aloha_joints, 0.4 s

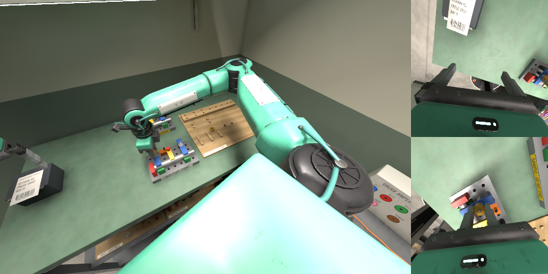R joints 92 33 -98 112 -92 83 -161, 515 -98 960, 1 0 -100, 86 -51 1, 27. L joints 98 48 -86 105 -82 98 -123, 566 239 1093, 0 0 -100, 0 -100 0, 110. Torso joints 650. Base. Head -40 48. Camera 116 -50 1439, 51 -43 -75, -64 -77 0
[1.712, 0.845, -1.509, 1.834, -1.437, 1.706, -2.140, 1.00, 1.598, 0.584, -1.709, 1.950, -1.606, 1.447, -2.814, 0.24, 0.650, 0.000, 0.000, 0.000, -0.695, 0.843]

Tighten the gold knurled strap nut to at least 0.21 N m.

[1.711, 0.846, -1.510, 1.836, -1.439, 1.704, -2.139, 1.00, 1.588, 0.585, -1.700, 1.952, -1.615, 1.452, -1.906, 0.00, 0.651, 0.000, 0.000, 0.000, -0.694, 0.843]
